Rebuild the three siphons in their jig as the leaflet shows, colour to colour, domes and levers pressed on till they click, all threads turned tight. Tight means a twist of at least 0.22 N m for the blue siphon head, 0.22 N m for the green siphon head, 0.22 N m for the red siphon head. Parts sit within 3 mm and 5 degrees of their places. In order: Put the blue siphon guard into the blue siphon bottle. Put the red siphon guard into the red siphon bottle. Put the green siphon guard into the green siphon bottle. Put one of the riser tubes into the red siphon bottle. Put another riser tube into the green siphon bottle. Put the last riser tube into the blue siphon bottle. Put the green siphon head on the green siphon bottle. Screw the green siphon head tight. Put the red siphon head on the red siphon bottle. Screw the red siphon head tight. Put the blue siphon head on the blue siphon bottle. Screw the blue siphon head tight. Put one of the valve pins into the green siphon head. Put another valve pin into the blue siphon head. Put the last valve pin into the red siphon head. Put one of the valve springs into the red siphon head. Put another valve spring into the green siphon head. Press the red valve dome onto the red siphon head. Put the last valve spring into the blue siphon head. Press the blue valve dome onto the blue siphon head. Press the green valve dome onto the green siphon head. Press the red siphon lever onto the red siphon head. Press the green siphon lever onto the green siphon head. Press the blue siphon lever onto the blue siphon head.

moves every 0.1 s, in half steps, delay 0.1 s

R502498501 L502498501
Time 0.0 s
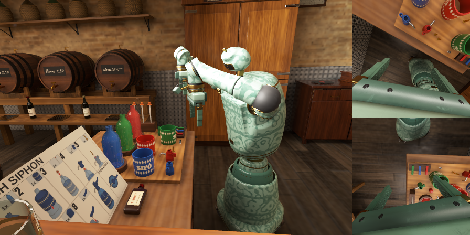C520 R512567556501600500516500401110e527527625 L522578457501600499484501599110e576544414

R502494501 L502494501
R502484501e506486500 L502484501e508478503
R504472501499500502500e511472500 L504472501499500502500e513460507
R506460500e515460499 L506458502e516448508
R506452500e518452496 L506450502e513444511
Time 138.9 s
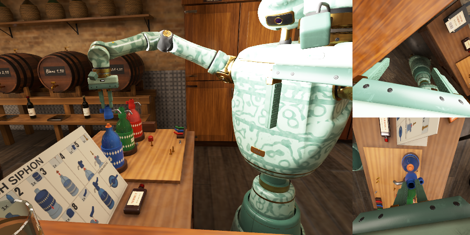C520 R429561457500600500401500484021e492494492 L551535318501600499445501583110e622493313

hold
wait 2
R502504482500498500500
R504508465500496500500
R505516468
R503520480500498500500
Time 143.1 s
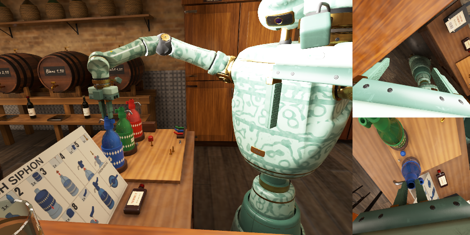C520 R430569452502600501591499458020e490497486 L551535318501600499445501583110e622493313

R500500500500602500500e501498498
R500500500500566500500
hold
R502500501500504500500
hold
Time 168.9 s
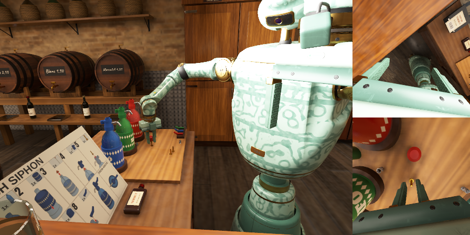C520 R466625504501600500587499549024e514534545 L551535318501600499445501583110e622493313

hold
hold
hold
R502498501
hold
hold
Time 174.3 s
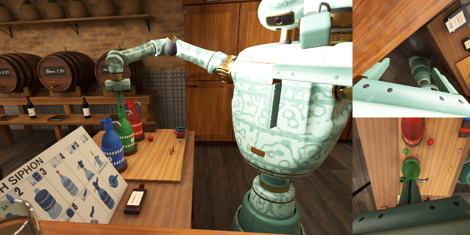C520 R434569491501600500599499517005e499499519 L551535318501600499445501583110e622493313

hold
hold
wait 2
R502476501
R504454501500498500500
R509438499500490500500
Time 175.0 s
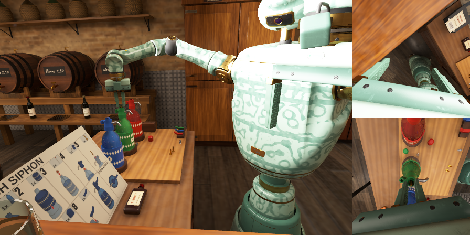C520 R434567491501600500599499517018e499498519 L551535318501600499445501583110e622493313

R518440498500480500500
R532466494500466500500
R545500492500452500500e521502537
R558536491500438500500e521522550
R565562489501428498503e520534552
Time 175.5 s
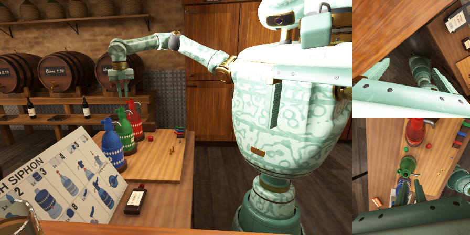C520 R440557490500600500592500540018e504494523 L551535318501600499444501583110e622493313

R570578486501424498500e518540546
R573580485500422500500
R573580485500422500500
R572578487500422500500
R572580487501422498500
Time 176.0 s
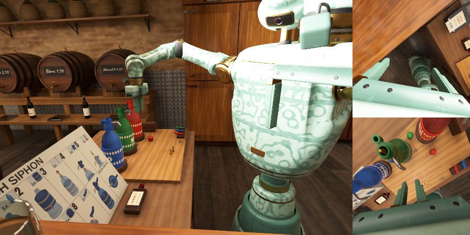C520 R458576486500600501545499589021e509504535 L551535318501600499445501583110e622493313

R573580485499422497500
R573580485498422499500
R572578487500422500503
R570578486500422500500
R568576488500426500500
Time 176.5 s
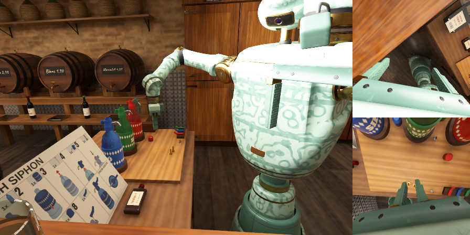C520 R477597483501600500474500597024e510513540 L551535318501600499445501583110e622493313

R560566487498436499500
R550554490498446499500
R537538492498462499500
R523524495500474500500
R511512498
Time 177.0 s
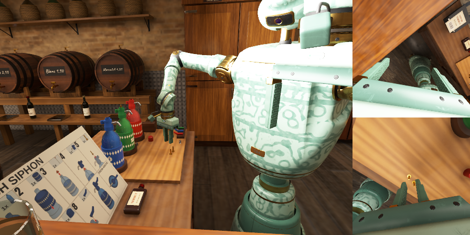C520 R492613480501600500428501569024e506516537 L551535318501600499445501583110e622493313

hold
hold
hold
R500498500500500500500
hold
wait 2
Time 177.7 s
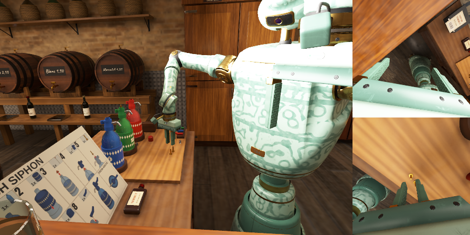C520 R493615479501600500424501565024e505516536 L551535318501600499445501583110e622493313

R500514500
R501526498
R501534498
R501534498
R501528498
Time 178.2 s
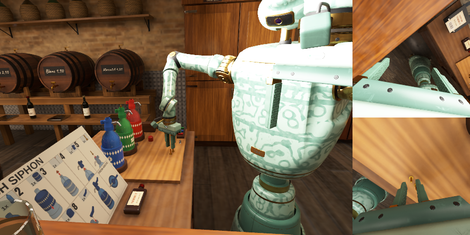C520 R493621479501600501424501565024e503517533 L551535318501600499444501583110e622493313

R500520500
R502510501
hold
hold
hold
R500500500498500499476
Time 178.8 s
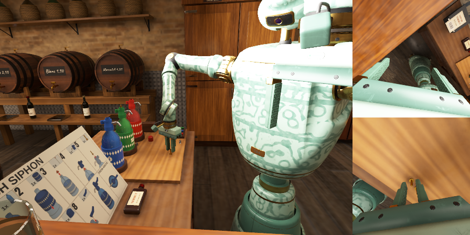C520 R494624479501600500424501565024e500518530 L551535318501600499445501583110e622493313

hold
hold
hold
hold
hold
R497478501
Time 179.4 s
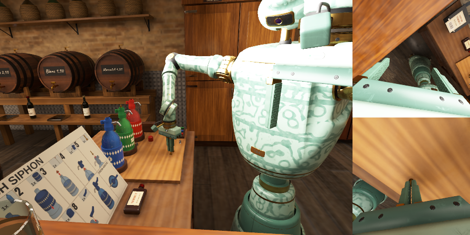C520 R493624479501600500424501565005e501519531 L551535318501600499445501583110e622493313

R492456497502504501500
R472440488502514501500
R448432478500524500500
R428424469500530500500
R418416463500534500500
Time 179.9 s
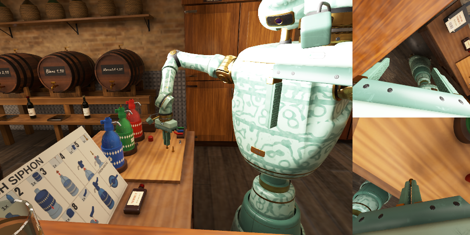C520 R487613476501600500430501572005e503514533 L551535318501600499444501583110e622493313

R416412462500536500500
R416412462500538500500e483462458
R416412462500538500500e482466454
R416412462500536500500
R416412462500536500500
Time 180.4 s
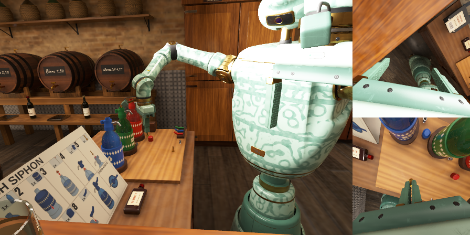C520 R465591467501600500458501591005e499504522 L551535318501600499445501583110e622493313

R416412462502536501500
R416414462502538501500
R418414463499536502500
R423420467499534502500
R430430471499530502500
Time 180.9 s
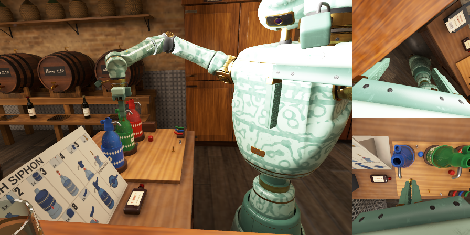C520 R442568457502600500490500600005e494495503 L551535318501600499445501583110e622493313

R447456477499524502500
R464484483501516503500
R481508493501508503500
R492520499
R499516502
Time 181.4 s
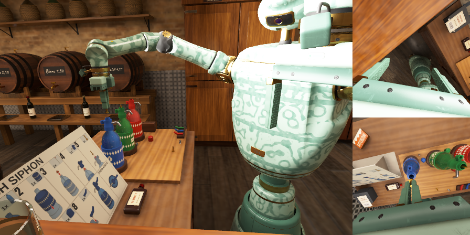C520 R430559451501600501509499600005e491495488 L551535318501600499445501583110e622493313

R501506503
hold
hold
hold
R499506502
R501512503
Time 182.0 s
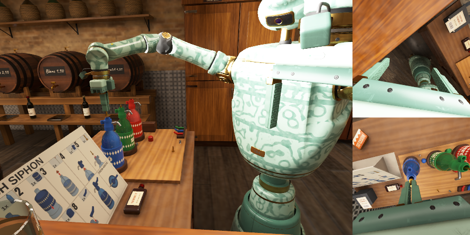C520 R429561451500600500509500600005e491496489 L551535318501600499444501583110e622493313

R501512503
R501510503
R502510501
R500508500
R500504500
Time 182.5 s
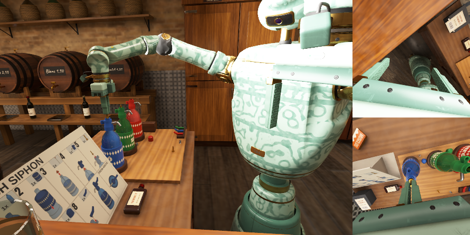C520 R429565452500600500509500600005e490497489 L551535318501600499445501583110e622493313

hold
hold
hold
R502506501
R502514501
R502516501
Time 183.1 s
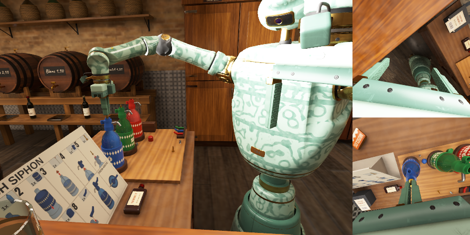C520 R429566452500600500509500600005e490498489 L551535318501600499445501583110e622493313

R500512500
R500506500
hold
hold
hold
R502498501500500500513
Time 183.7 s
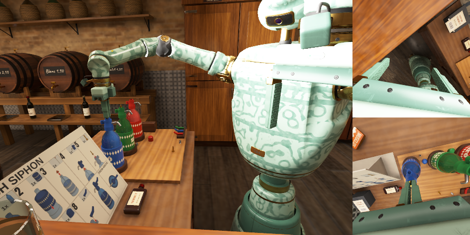C520 R429568452500600500509500600005e490499489 L551535318501600499445501583110e622493313

hold
hold
R499500502
hold
hold
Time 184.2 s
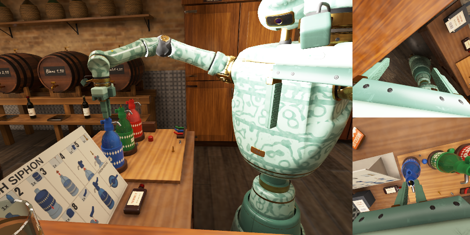C520 R429568452500600500509500600018e490499489 L551535318501600499445501583110e622493313

hold
R502476501e502496505
R506456502
R516454508500494500500
R529472514501488498500
R548506527501480498500
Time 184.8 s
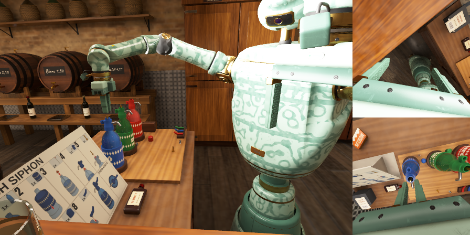C520 R431562452500600500507500600018e491496491 L551535318501600499445501583110e622493313

R565542538500474500500
R580564543500468500500
R586574545500464500503
R590578546501464498500e520534588
R590578546501464498500e522540582
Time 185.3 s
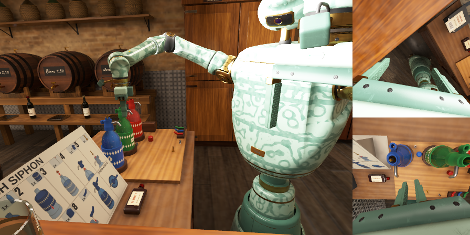C520 R448573462500600501482499598021e496495511 L551535318501600499445501583110e622493313

R589578548499464497500
R590578546499464497500
R590578546500464500500
R589578548502462501500
R587576547501464498500
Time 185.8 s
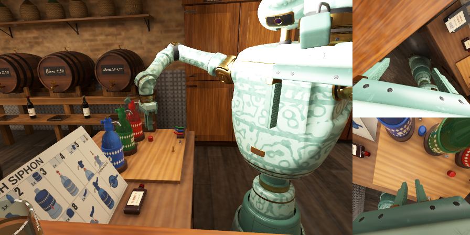C520 R472593474500600500451500587021e503507531 L551535318501600499445501583110e622493313

R583574546501466498503
R573564538500470500500
R562552530500474500500
R545538524503482499500
R530524517503490499500
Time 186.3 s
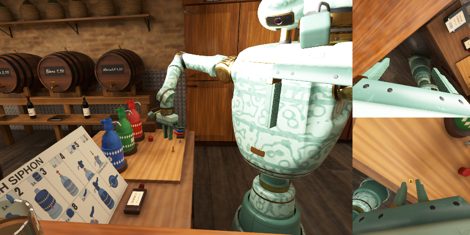C520 R492611484500600499427501569024e512518542 L551535318501600499444501583110e622493313

R516512510501496498500
R505504504500498500500
hold
hold
hold
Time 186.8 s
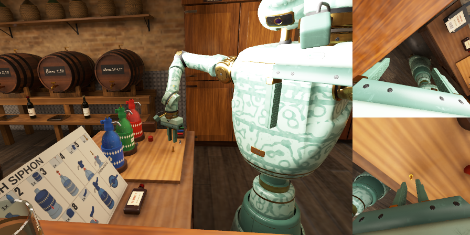C520 R496615486501600500424500565024e512517542 L551535318501600499445501583110e622493313

R502512501
R502526501
R499534502
R499534502
R502528501
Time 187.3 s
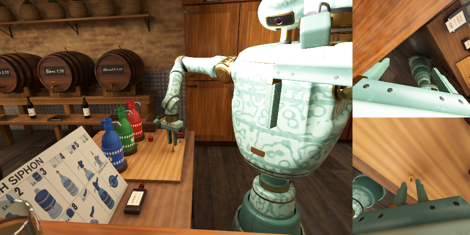C520 R496620486501600500424501565024e512523544 L551535318501600499445501583110e622493313

R502520501
R500512500500500500500
R500504500
hold
hold
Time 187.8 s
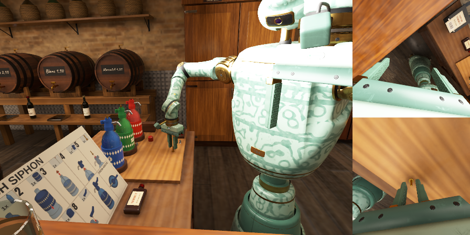C520 R496624486501600500424501565024e515532545 L551535318501600499445501583110e622493313

hold
R502500501500500500476
hold
R500498500
hold
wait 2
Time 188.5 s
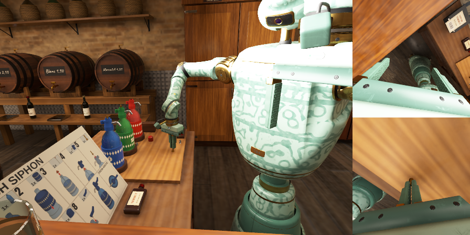C520 R496624486501600500424501565005e515532545 L551535318501600499445501583110e622493313

R497478501500502500500
R492456506500504500500
R474440521500518500500
R451432538500534500500
R433422553500546500500
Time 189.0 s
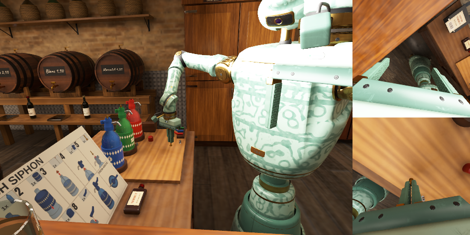C520 R492614489501600500430500572005e511517542 L551535318501600499444501583110e622493313

R426416559500552500500
R424414560500554500500
R424414560500554500500
R424414560501552498500
R424414560501552498500
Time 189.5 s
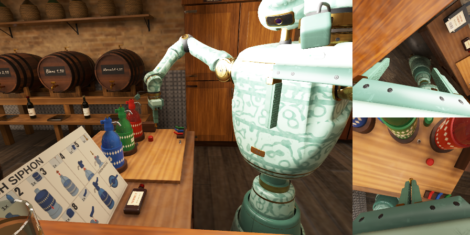C520 R472593504501600500471501596005e518496541 L551535318501600499444501583110e622493313

R422412560502554501500
R422414560502554501500
R425414558502552501500
R425416558502552501500
R428420555502550501500
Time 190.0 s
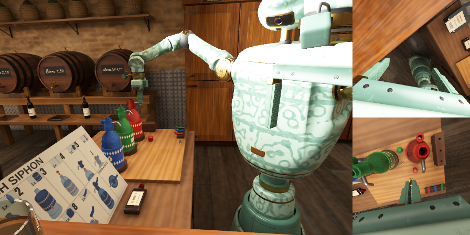C520 R452570520501600500520500598005e518491537 L551535318501600499445501583110e622493313

R436430550500544500500
R451456538499534502500
R465484528501524503500
R481508517502514501500
R493518508
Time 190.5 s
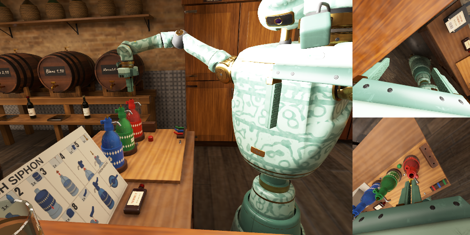C520 R438558530501600500550499587005e510491529 L551535318501600499445501583110e622493313

R499514502
hold
hold
hold
hold
R502508501
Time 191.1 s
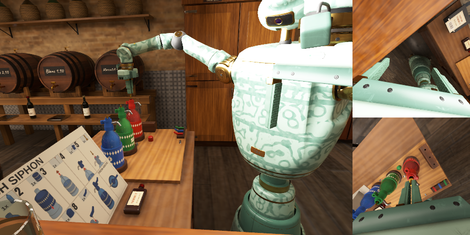C520 R438560531501600500551499586005e509493529 L551535318501600499445501583110e622493313

R504516501
R504516501
R502512501
R500508500
R501508498
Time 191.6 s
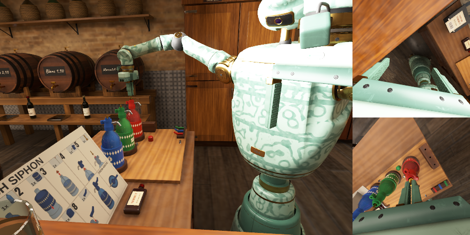C520 R438564531501600500551499586005e509494530 L551535318501600499445501583110e622493313

hold
hold
hold
R502506501
R502514501
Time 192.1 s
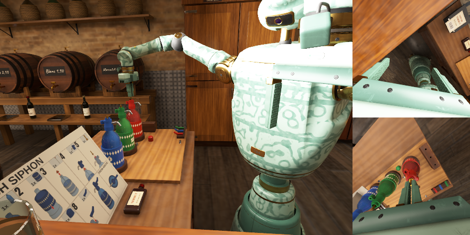C520 R438565531501600500551499586005e509494530 L551535318501600499445501583110e622493313

R499516502
R500514500
hold
hold
R502500501500500500513
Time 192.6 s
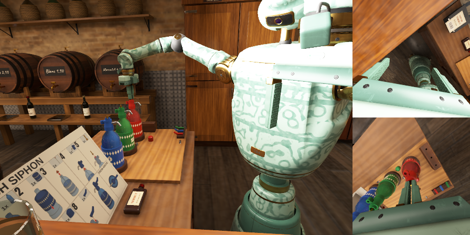C520 R438568531501600500551499586005e508496531 L551535318501600499445501583110e622493313

hold
hold
R500500500
hold
hold
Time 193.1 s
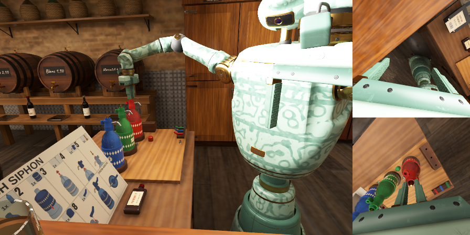C520 R438568531501600500551499586018e508496531 L551535318501600499444501583110e622493313

hold
R502476501
R504454499500498500500
R519454494500490500500
R536470489500480500503
R561506483500466500500
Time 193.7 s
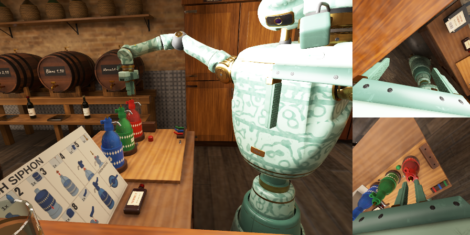C520 R439562530501600501548499588018e510492531 L551535318501600499445501583110e622493313

R581542475500454500503
R593564471500444500500
R600572469501440498500
R603574466499440497500
R603574466499440497504
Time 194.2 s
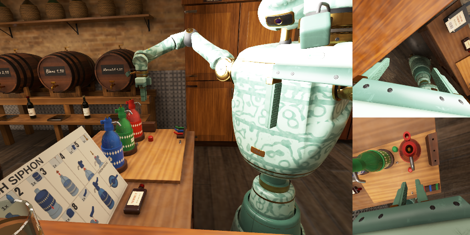C520 R460572524500600501507499600022e525489541 L551535318501600499445501583110e622493313

R605574467500440500500
R605574467500440500500
R603574466499438497500
R600576469499440497504
R592578473500446500500
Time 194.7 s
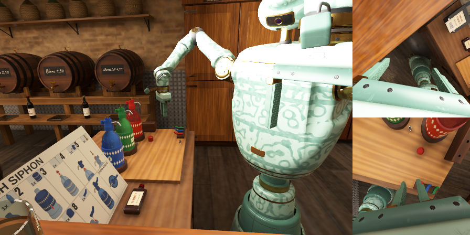C520 R487592515500600501453500588026e532488545 L551535318501600499444501583110e622493313

R581580473500454500500
R556578479498468499500
R532572488498482499500
R514556496500492500500
R504538499
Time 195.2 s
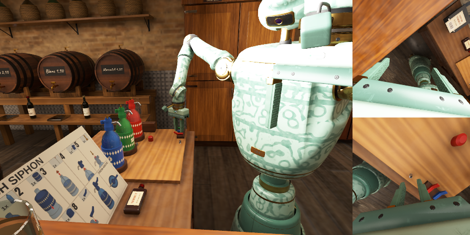C520 R505612509501600500425501566030e525498546 L551535318501600499445501583110e622493313

R502520501
hold
hold
hold
hold
R499516502
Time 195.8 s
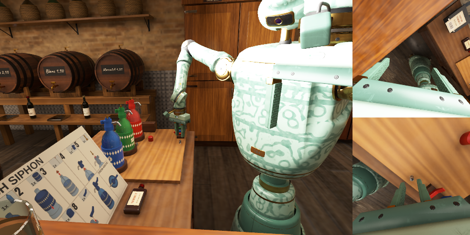C520 R506618508501600500424501565030e522503546 L551535318501600499444501583110e622493313

R497534503
R497540503
R497532501
R500518500
hold
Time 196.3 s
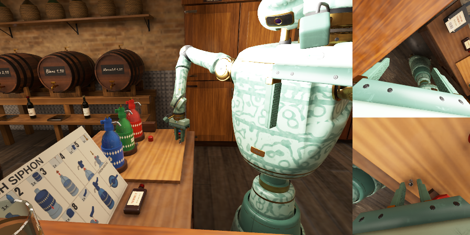C520 R505625509501600500424501565030e520510547 L551535318501600499445501583110e622493313

hold
R502498501500498500470
hold
hold
hold
